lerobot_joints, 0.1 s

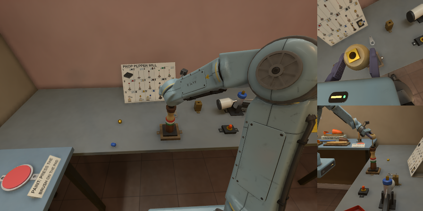R joints 25 22 49 120 89 -50 130, 596 60 320, 79 -23 -57, -28 -96 1, 54. Torso joints 570. Camera 24 181 738, 75 -3 -66, -5 -100 0
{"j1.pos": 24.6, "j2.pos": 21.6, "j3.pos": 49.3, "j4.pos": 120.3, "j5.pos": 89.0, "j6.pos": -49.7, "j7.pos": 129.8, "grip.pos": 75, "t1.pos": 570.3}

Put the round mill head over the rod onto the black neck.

{"j1.pos": 23.8, "j2.pos": 23.0, "j3.pos": 48.6, "j4.pos": 121.3, "j5.pos": 86.6, "j6.pos": -51.0, "j7.pos": 133.0, "grip.pos": 62, "t1.pos": 570.3}
